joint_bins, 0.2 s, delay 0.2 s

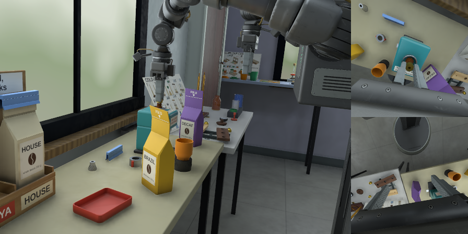R joints 120 15 -80 144 -75 31 -135, 300 -104 306, 0 0 -100, 0 100 0, 110. L joints 109 3 -114 81 -70 23 -6, 567 57 195, 0 0 -100, 12 -99 0, 20. Torso joints 699. Base. Camera 190 1073 364, 29 -93 -21, -95 -31 7

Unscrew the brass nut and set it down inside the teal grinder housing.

128 128 128 128 128 128 128 255 128 128 129 128 127 128 214 0 128 128 128 128
